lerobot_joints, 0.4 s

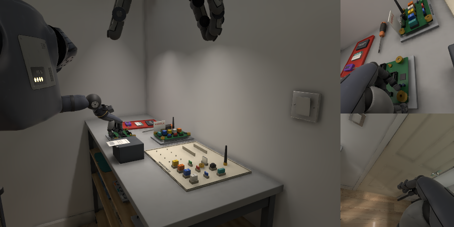R joints 118 73 -77 131 91 -95 58, 400 -270 454, 0 0 -100, 100 0 0, 96, tips 15 -12 123, 21 106 124, 4 106 125, -13 107 122, -28 104 102. L joints -52 18 50 121 31 -55 25, 185 566 46, 1 0 -100, -67 -74 0, 16, tips 15 -25 125, 15 -68 125, 6 -44 68, -10 -41 60, -22 -40 55. Torso joints 819. Base. Camera 390 -574 414, 6 97 -21, 100 -6 0
{"right_j1.pos": 118.3, "right_j2.pos": 73.4, "right_j3.pos": -77.0, "right_j4.pos": 131.4, "right_j5.pos": 91.2, "right_j6.pos": -95.1, "right_j7.pos": 57.9, "right_grip.pos": 100, "right_thumb_x.pos": 15.0, "right_thumb_y.pos": -12.1, "right_thumb_z.pos": 123.1, "right_index_x.pos": 21.1, "right_index_y.pos": 105.6, "right_index_z.pos": 124.2, "right_middle_x.pos": 4.0, "right_middle_y.pos": 106.3, "right_middle_z.pos": 125.3, "right_ring_x.pos": -12.5, "right_ring_y.pos": 106.7, "right_ring_z.pos": 121.6, "right_little_x.pos": -28.1, "right_little_y.pos": 104.4, "right_little_z.pos": 102.2, "left_j1.pos": -51.6, "left_j2.pos": 18.0, "left_j3.pos": 49.5, "left_j4.pos": 120.6, "left_j5.pos": 31.4, "left_j6.pos": -54.8, "left_j7.pos": 25.3, "left_grip.pos": 16, "left_thumb_x.pos": 15.1, "left_thumb_y.pos": -25.2, "left_thumb_z.pos": 124.7, "left_index_x.pos": 15.3, "left_index_y.pos": -67.6, "left_index_z.pos": 125.4, "left_middle_x.pos": 6.5, "left_middle_y.pos": -44.1, "left_middle_z.pos": 68.2, "left_ring_x.pos": -9.8, "left_ring_y.pos": -41.0, "left_ring_z.pos": 60.3, "left_little_x.pos": -22.1, "left_little_y.pos": -39.9, "left_little_z.pos": 54.6, "t1.pos": 819.3, "forward.pos": 0.0, "left.pos": 0.0, "turn_left.pos": 0.0}

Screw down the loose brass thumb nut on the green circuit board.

{"right_j1.pos": 118.3, "right_j2.pos": 73.3, "right_j3.pos": -77.0, "right_j4.pos": 131.4, "right_j5.pos": 91.2, "right_j6.pos": -95.1, "right_j7.pos": 57.9, "right_grip.pos": 100, "right_thumb_x.pos": 14.9, "right_thumb_y.pos": -12.0, "right_thumb_z.pos": 123.1, "right_index_x.pos": 21.1, "right_index_y.pos": 105.6, "right_index_z.pos": 124.3, "right_middle_x.pos": 3.9, "right_middle_y.pos": 106.3, "right_middle_z.pos": 125.3, "right_ring_x.pos": -12.6, "right_ring_y.pos": 106.7, "right_ring_z.pos": 121.6, "right_little_x.pos": -28.2, "right_little_y.pos": 104.3, "right_little_z.pos": 102.2, "left_j1.pos": -36.6, "left_j2.pos": 12.0, "left_j3.pos": 47.9, "left_j4.pos": 124.9, "left_j5.pos": 6.4, "left_j6.pos": -78.8, "left_j7.pos": 50.4, "left_grip.pos": 16, "left_thumb_x.pos": 14.9, "left_thumb_y.pos": -25.4, "left_thumb_z.pos": 124.7, "left_index_x.pos": 14.5, "left_index_y.pos": -68.4, "left_index_z.pos": 126.0, "left_middle_x.pos": 6.5, "left_middle_y.pos": -44.0, "left_middle_z.pos": 71.7, "left_ring_x.pos": -9.8, "left_ring_y.pos": -39.7, "left_ring_z.pos": 64.9, "left_little_x.pos": -22.0, "left_little_y.pos": -40.0, "left_little_z.pos": 57.9, "t1.pos": 819.1, "forward.pos": 0.0, "left.pos": 0.0, "turn_left.pos": 0.0}
